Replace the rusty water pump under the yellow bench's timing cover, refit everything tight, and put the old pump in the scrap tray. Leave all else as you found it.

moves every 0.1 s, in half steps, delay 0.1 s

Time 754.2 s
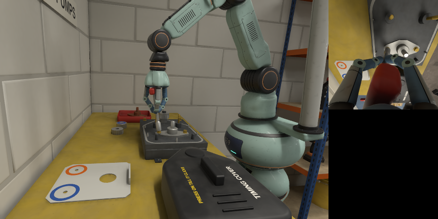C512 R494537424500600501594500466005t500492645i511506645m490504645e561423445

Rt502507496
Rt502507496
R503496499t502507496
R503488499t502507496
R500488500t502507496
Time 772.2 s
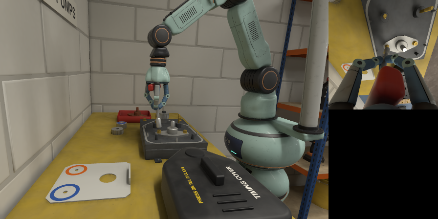C512 R495535424501600500588500452005t500491645i511506645m490503645e562423445

R500512500t502506497
R500508500t502506497
R500510500t502506497i473491481
R500510500t502506497
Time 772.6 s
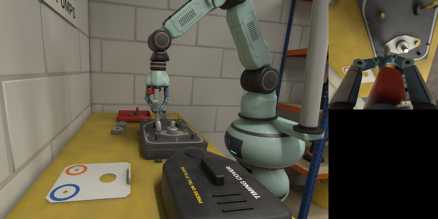C512 R495537424500600500586500450005t500492645i511506644m490503644e561423445

R500510500t502506497
Rt502506497
Rt502506497
R500508500t502506497
R500494500t502506497
R500478500t502506497
R500464500t502506497
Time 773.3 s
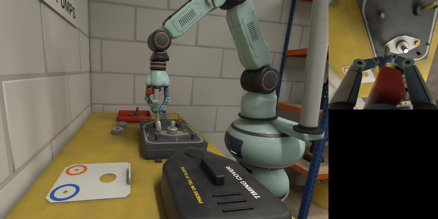C512 R495536424501600500586499450005t500492645i511506644m489503645e562422445

R503458499t502506497
R501458498t502506497
R500464500t502506497
R500478500t502506497
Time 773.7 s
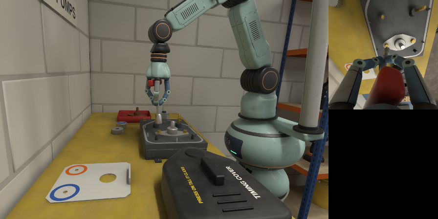C512 R495529424500600500586500450005t500492645i511506644m489503645e566421446

Rt502506497
Rt502506497
Rt502506497
R499500502t502506497
R499512502500502500500t502506497
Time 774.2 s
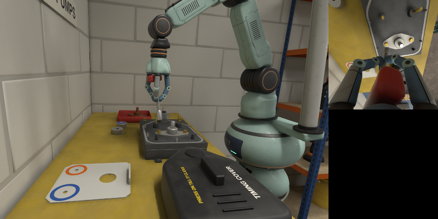C512 R495526424501600500587500450005t500492645i511506644m489503645e567420447

R499526502t502506497i473491482
R501534503500502500500t502506497
R499534502t502506497
R499532502500502500500t502506496
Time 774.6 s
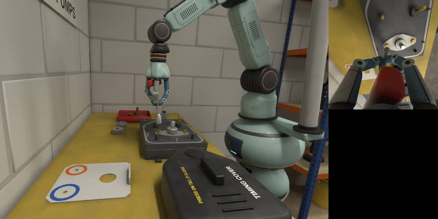C512 R495531424501600500586500449005t500492645i511506645m489504645e564421446

R502528501t502506496
R502518501t502506497
R500510500t502506497
R500508500t502506497
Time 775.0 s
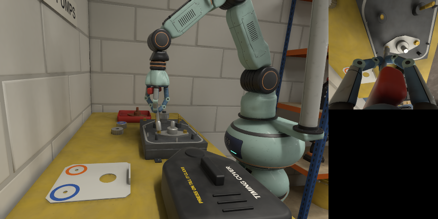C512 R495537425501600500585499448005t500492645i511506645m489504645e561423445

R500508500t502506497
Rt502506497
Rt502506497
Rt502506497
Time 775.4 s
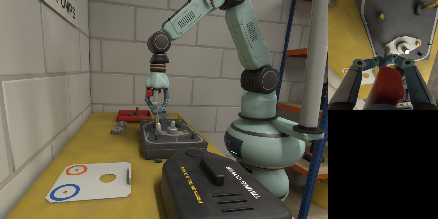C512 R495539425501600500585500448005t500492645i511506645m489504645e561423445

Rt502506497
R500498500500508500500t502506497
R506500499500548500500t502506497
R511502498500592500500t502506497
R514500497500610500500t502506497
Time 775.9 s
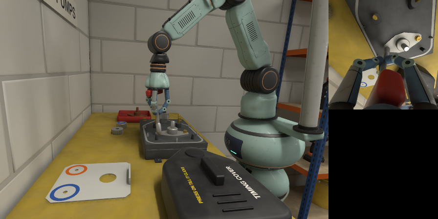C512 R496539425501600500561500421005t500491645i511506645m490503645e561423445

R512500496500612500500t502506496
R511500495500616500500t502506496i473490481
R509498497499616502500t502506496
R507498497497614501500t502507497i473489480
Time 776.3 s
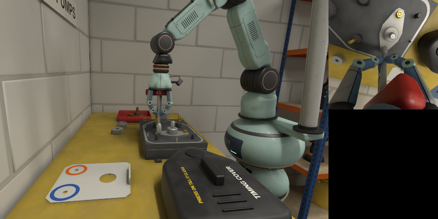C512 R498539425500600502491502400006t500491645i510507644m489502644e562422445

R502498497497616501500t502507497
R501500496497616501500t502507497
R499500497497614501500t502507496i475489481
R498498496497614501500t502507496
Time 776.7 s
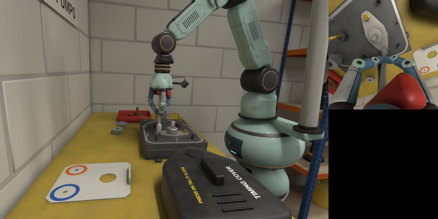C512 R499539425501600501412501452005t500491645i509506644m489501644e563422445

R498498496497612501500t502507496
R497498498499616502500t502507497i474489481
R497498498498614503500t502507497
R496498499498614503500t502508497i475489482
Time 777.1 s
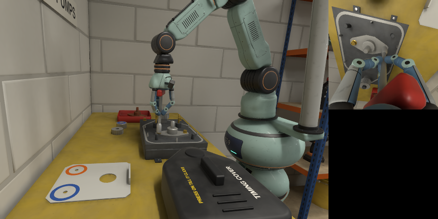C512 R499539424501600501406501535005t500491645i509506644m488501644e563422445

R496498499501616503500t502508496i475489481
R496500499501616503500t502508496m526502487
R494500501501614503500t502508496i475488481
R495498504501614503500t502508496
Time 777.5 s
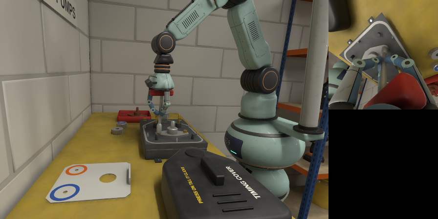C512 R499539423501600500466501594005t500491645i509506644m489501644e563422445

R495498504502614501500t502508496
R498498503502614501500t502508496
R498498503503616502500t502508496
R499498504503614502500t502508496
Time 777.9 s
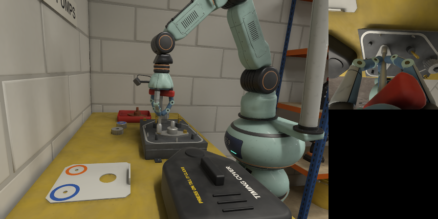C512 R499539423501600499540500592005t500491645i509506644m489501645e563422445

R499498504503604499500t501508495i475488480
R499492504503548499500t501508496
R502486504503490499500t501508496i475488481
R502482504503474499500t501508496
